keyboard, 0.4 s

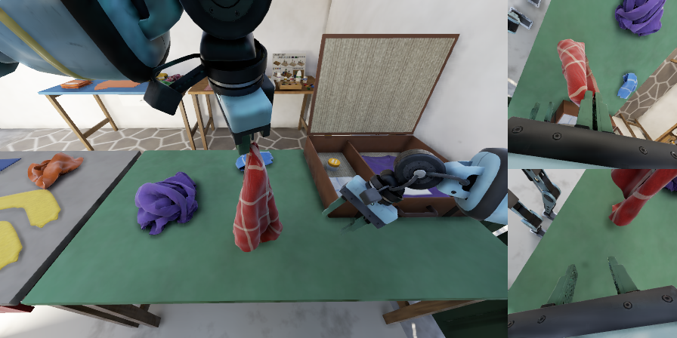R 218 400 247, -48 88 -1, -62 -33 71, 50. L -21 169 255, 0 95 30, -36 -28 89, 3. Base. Head 0 41. Camera 1377, 0 66 75, 100 0 0

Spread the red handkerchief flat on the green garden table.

R> a26 f4 w10 k9 e10 j7 L> z3
